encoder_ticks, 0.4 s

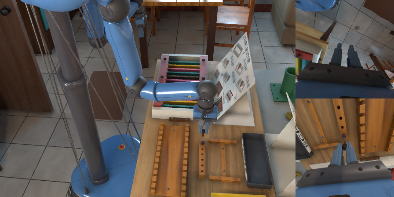R joints 47 3 107 0 -111 -108, 333 -483 110, 0 1 -100, -88 48 0, 14. L joints 23 -9 127 0 -114 -37, 351 331 147, 6 3 -100, 24 97 4, 20. Torso joints 802. Base. Camera -171 -1277 1118, 24 71 -66, 93 -36 -6
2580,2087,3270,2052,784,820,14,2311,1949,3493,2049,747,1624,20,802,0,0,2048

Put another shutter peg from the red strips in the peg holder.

2640,2101,3199,2046,843,758,0,2311,1950,3492,2049,747,1624,20,802,0,0,2048
